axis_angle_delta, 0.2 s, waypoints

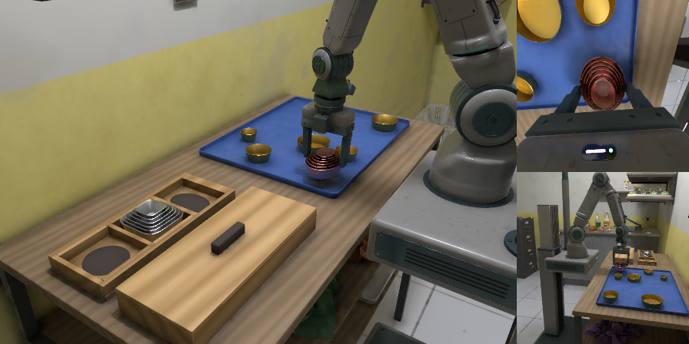R 373 -4 65, 0 0 -100, -100 -3 0, 83. Base. Camera -45 866 540, 50 -72 -48, -82 -57 0

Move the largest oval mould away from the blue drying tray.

position: 1.0 1.5 1.9; rotation: -0.01 0.01 1.00 5.1; gripper: 7.7
base: 0.0 0.0 0.0
